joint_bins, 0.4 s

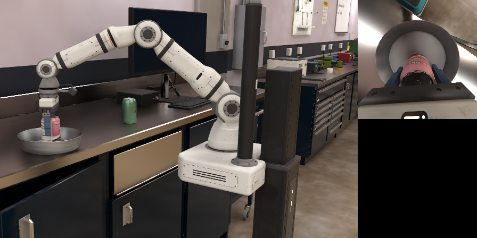R joints -37 45 71 0 64 2, 581 398 1066, -1 0 -100, -57 82 0, 75. Torso joints 589. Camera -617 1513 1453, 50 -84 -21, -86 -51 3

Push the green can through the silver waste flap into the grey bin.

128 125 126 128 133 128 185 128
